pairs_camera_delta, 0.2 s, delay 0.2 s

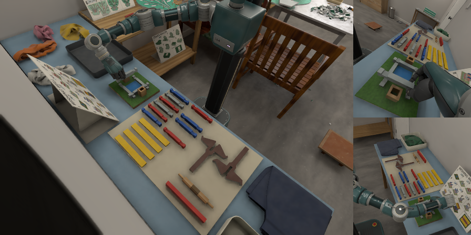R -310 -236 1049, 10 44 89, 70 60 -37, 6, tips 15 31 124, 16 59 126, 6 44 72, -10 41 64, -21 39 58. Base. Camera 835, 6 -57 -82

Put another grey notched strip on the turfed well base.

position x=+0 y=+14 z=+20 rotation rx=+1.3 ry=-0.4 rz=+0.3 grip=-4 thumb thumb_x=+0 thumb_y=+3 thumb_z=+0 index index_x=+1 index_y=-3 index_z=-1 middle middle_x=+0 middle_y=+0 middle_z=+0 ring ring_x=+0 ring_y=+0 ring_z=+0 little little_x=+0 little_y=+0 little_z=+0
